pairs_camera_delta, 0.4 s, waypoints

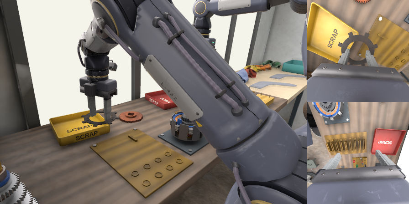R 181 -142 818, -4 93 37, -69 -29 66, 110. L -175 41 649, -4 93 37, 90 20 -39, 49. Base. Camera 377, 4 -93 -37

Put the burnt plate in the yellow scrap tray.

R: position x=+0 y=+0 z=+0 | L: position x=-69 y=-7 z=+43 grip=+3 | base forward=+0 left=+0 turn_left=+0.0
